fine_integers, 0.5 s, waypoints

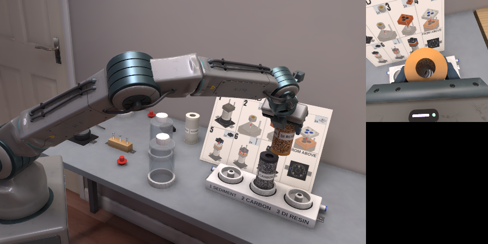R 800 -81 1082, 54 38 -75, 57 -82 -1, 56. Base. Camera 200 -775 1497, 33 84 -44, 94 -34 6
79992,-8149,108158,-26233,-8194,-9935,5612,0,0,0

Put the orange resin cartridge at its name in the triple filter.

86214,-12674,99769,-27313,-6155,-10392,4611,21,0,0
